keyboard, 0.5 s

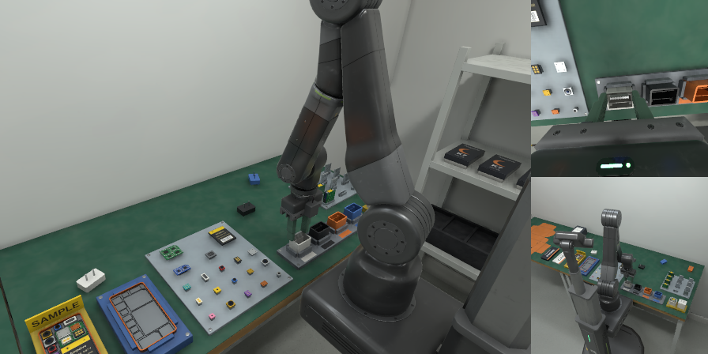R 126 576 741, 1 100 1, 75 -1 67, 44. Base. Camera 643, 3 48 87, 100 -6 0

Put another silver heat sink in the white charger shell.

> d11 r28 w23 z5
